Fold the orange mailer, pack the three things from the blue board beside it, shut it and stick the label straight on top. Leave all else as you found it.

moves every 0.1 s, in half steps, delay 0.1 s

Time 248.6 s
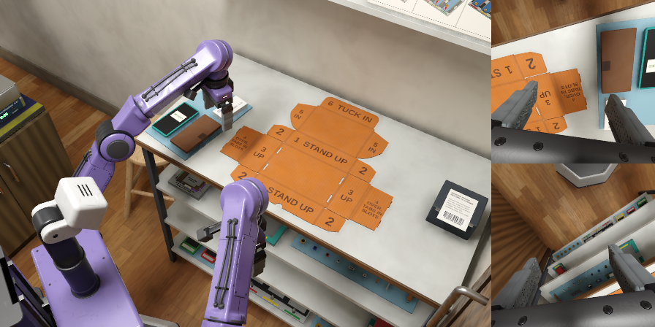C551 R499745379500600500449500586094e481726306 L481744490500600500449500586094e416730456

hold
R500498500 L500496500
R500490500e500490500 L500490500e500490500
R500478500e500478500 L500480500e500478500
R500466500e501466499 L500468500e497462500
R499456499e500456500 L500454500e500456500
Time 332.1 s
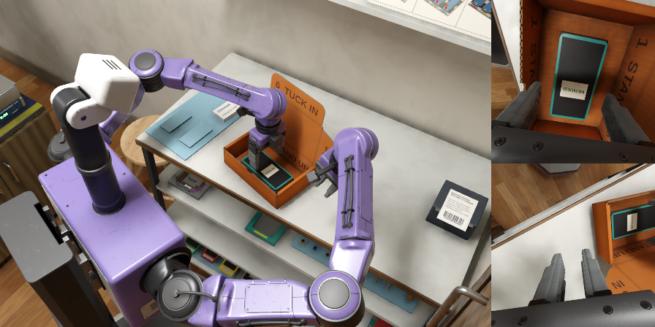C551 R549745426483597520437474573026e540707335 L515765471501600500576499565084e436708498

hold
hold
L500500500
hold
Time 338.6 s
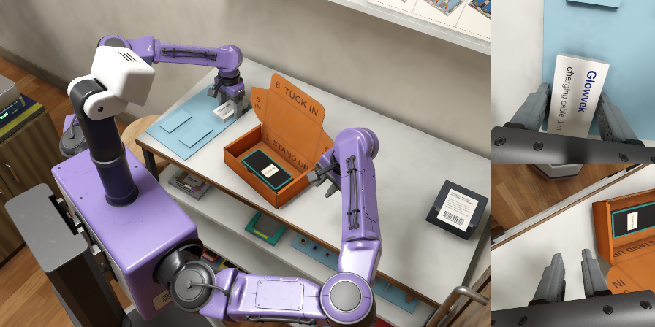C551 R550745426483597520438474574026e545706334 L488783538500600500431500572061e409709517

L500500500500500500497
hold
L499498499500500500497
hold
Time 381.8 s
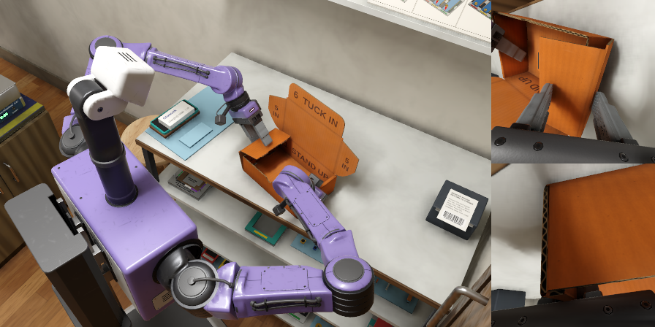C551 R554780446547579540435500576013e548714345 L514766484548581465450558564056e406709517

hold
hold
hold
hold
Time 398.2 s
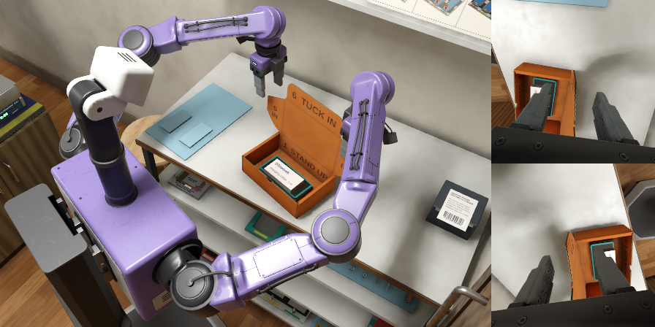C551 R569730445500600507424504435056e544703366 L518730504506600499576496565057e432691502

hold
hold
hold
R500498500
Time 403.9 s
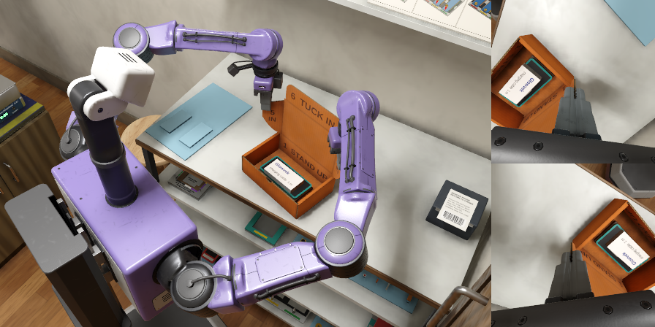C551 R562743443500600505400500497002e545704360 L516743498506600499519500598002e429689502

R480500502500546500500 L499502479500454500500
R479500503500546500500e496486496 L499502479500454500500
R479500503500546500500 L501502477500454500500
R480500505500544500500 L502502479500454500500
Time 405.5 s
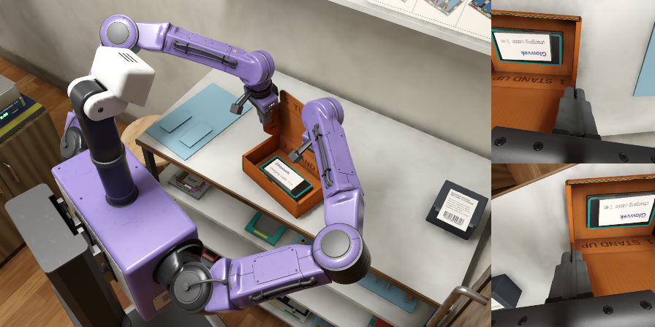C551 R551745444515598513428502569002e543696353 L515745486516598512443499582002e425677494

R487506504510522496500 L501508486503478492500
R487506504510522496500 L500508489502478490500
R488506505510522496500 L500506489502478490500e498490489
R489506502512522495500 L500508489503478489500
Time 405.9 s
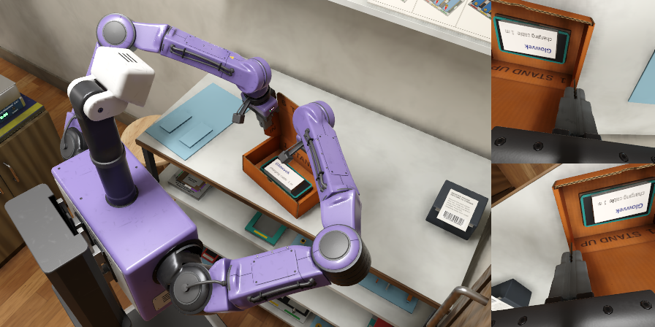C551 R548746444520597517438499578002e542695352 L515746484520597517432501574002e424674491

R486514497516516488500e502504476 L493516487511484482500
R481522488522508477500e504512461 L485524484519492474500
R478530482528502469500e506518451 L479532481527498467500
R478534479528500466500e505520455 L477534481530500467500
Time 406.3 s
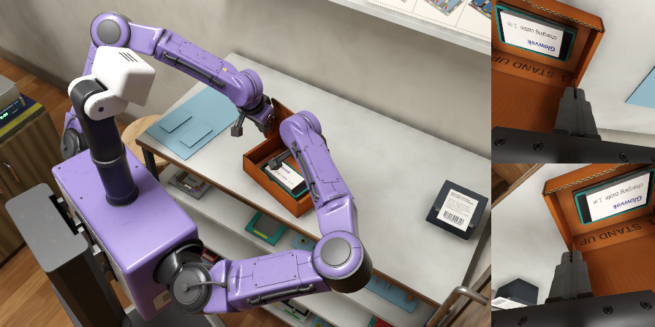C551 R546749444531592525444496583002e542695348 L514749481530592526427505568002e422670488

R481536482527496464500 L478536485531504469500
R485536484524494467500 L481536488531506471500e501464434
R489526488516494477500 L485526492522506480500
L493514495510502490500
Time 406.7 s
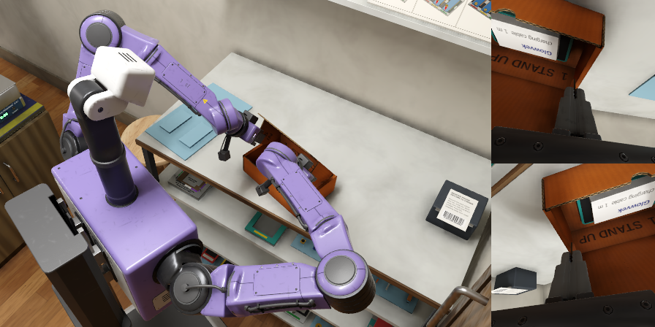C551 R543755441548578540441495581002e543699341 L510755479548578541430506571002e419663478

hold
R499500501500500500500
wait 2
R499500501500500500518
hold
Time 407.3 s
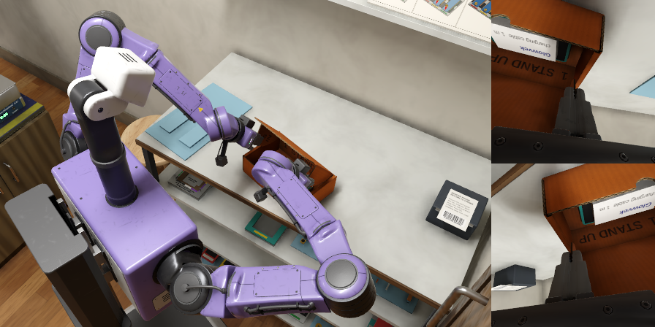C551 R542756440550575542441495580002e544700339 L510756478550575543430506571002e420662475

hold
hold
R497498497500500503500
R482490481503500509500
R466480463505500517500
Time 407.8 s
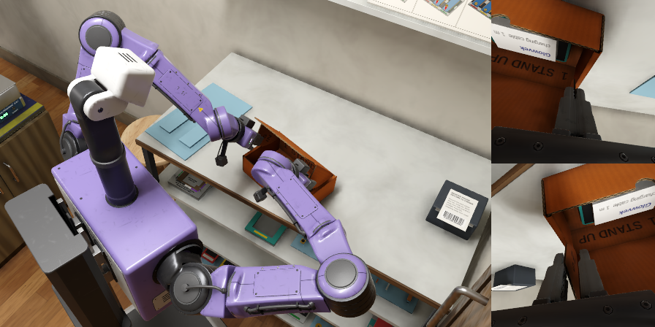C551 R542755440550576542441495580020e543700339 L510756478550575543430506571002e420662475

R473478459507500529500
R490482466510502537500
R509488475511502544500
R516490479512502546500
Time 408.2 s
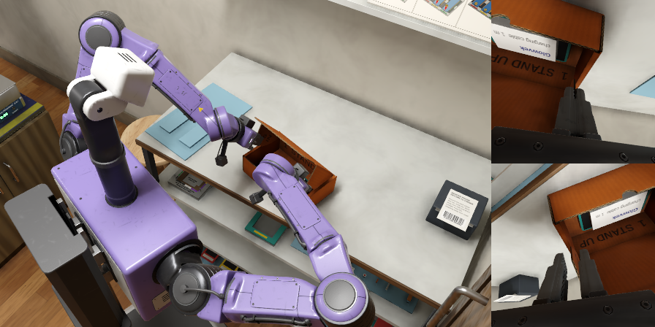C551 R538752434539580545442483580020e542702329 L510756478550575543430506571002e420662475

R518490481512502546500
R516490482512502546525
R515488486512502546500
R513486488512502546500
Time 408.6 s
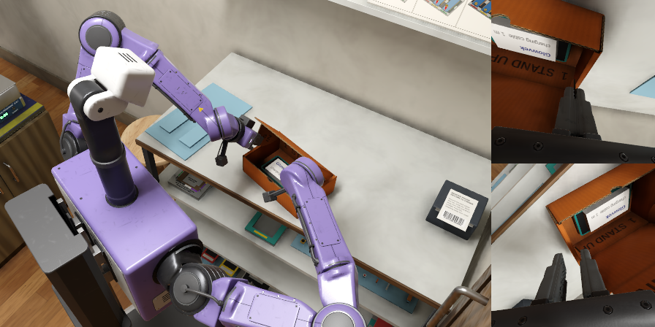C551 R541750430517584551451462579038e540708319 L510756478550575543430506571002e420662475

R512482492512502546500
R510480493512502546500
R509478497512502546500
R506476500512502546500
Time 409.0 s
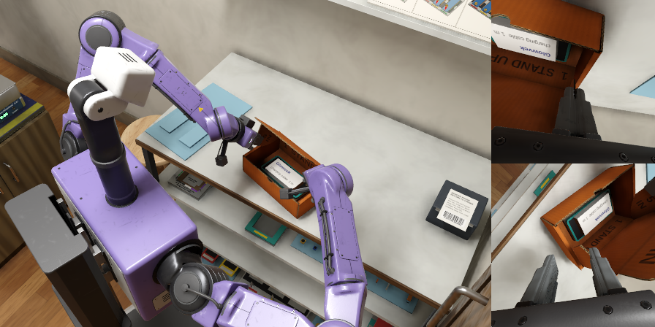C551 R543748429497583556463447576045e538712314 L510756478550575543430506571002e420662475

R506474503512502546500
R506474503512502546500e504518502
R506472503512502546500e504516502
R504474502512502546500
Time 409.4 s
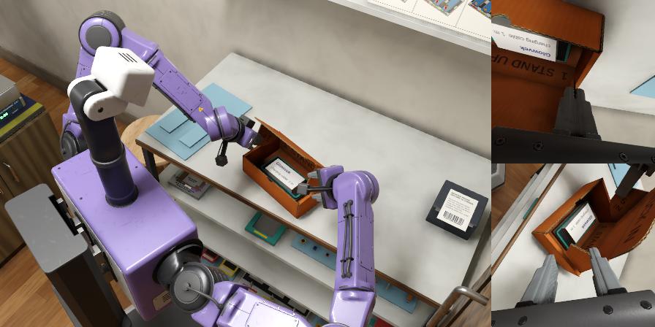C551 R544743429473573563483432572045e538714313 L510756478550575543430506571002e420662475

R506474503512502546500
R504474504511502544500
R504474504511502544500
R504474504512502546500
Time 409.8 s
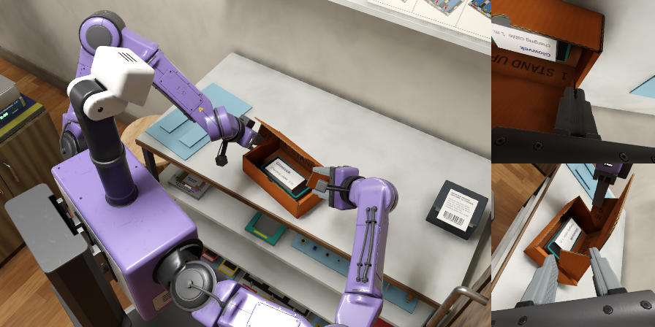C551 R545739429455558568504426567045e539716314 L510756478550575543430506571002e420662475

R504476504512502546500
R503478506514502544500
R498480510514502544500
R495482513512502546500
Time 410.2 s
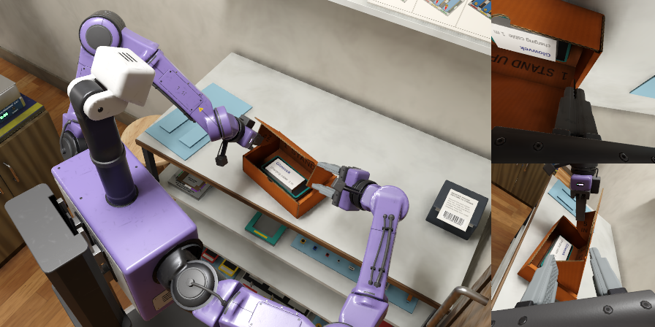C551 R545734430443540572525425561045e540718315 L510756478550575543430506571002e420662475

R491486517512502546500
R491490519512502546500
R488494522512502546500
R491496522513502543500
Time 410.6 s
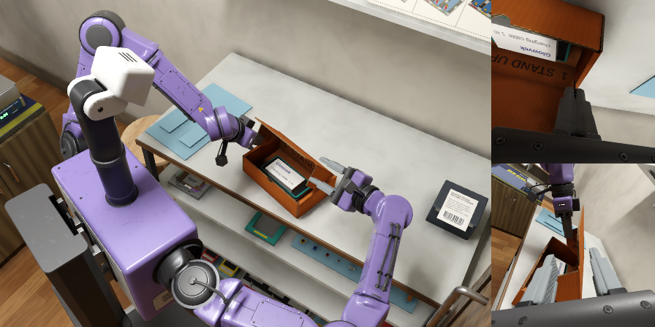C551 R544732432436520574544430556045e541720317 L510756478550575543430506571002e420662475

R492496515509502530500
R497498508
hold
hold
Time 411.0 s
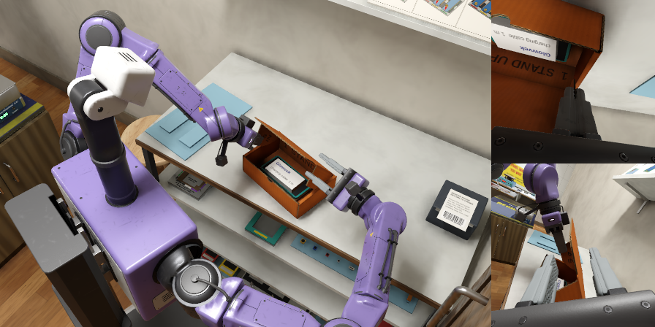C551 R543731435435500576560438551045e542722318 L510756478550575543430506571002e420662475

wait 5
R491502514
R481504526501500499500
R470504536503500497500
R470502536503500494500
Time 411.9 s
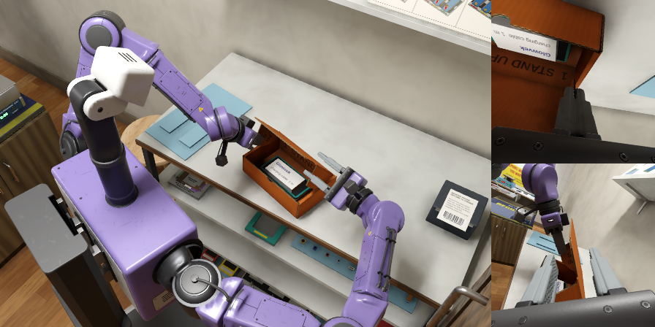C551 R541731437435500576560438551045e542722319 L510756478550575543430506571002e420662475

R479502525
hold
hold
R500500500500502500495 L500502500500500500518
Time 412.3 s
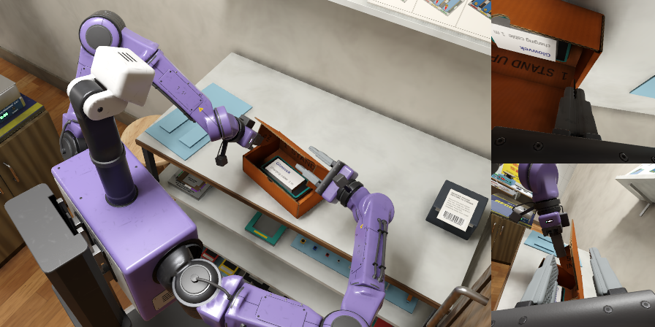C551 R537731441435500576558436550045e543722322 L510756478550575543430505571002e420662475

hold
R501500501500500500495
R500500500
R500500500500500500495 L500498500
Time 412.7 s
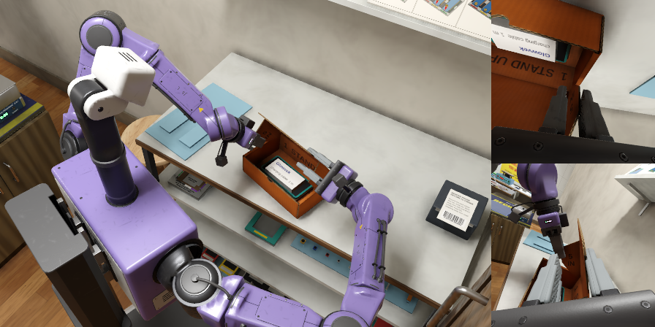C551 R537731442435500576558436550035e543722322 L510756478550575543430505571020e420662475

hold
R500500500500500500495
hold
R500500500500500500495
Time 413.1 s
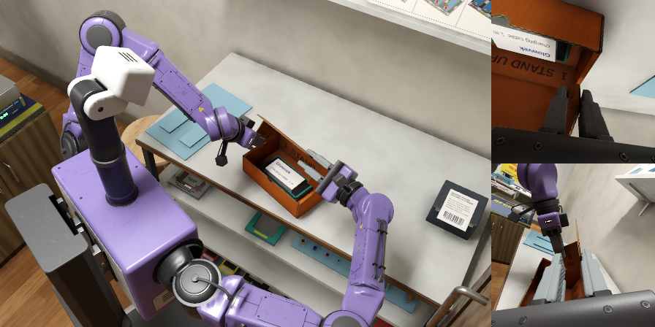C551 R537731442435500576558436550026e543722322 L510756478550575543430505571020e420662475

hold
R499500499500500500495
hold
R500500500500500500495
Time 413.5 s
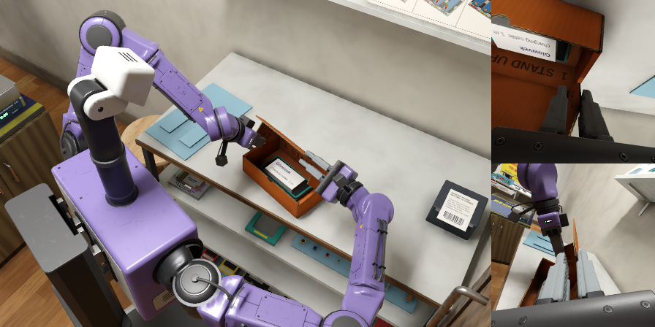C551 R537731442435500576559436550016e543722322 L510756478550575543430505571020e420662475

R500500500
R500500500500500500497
hold
R500500500500500500497
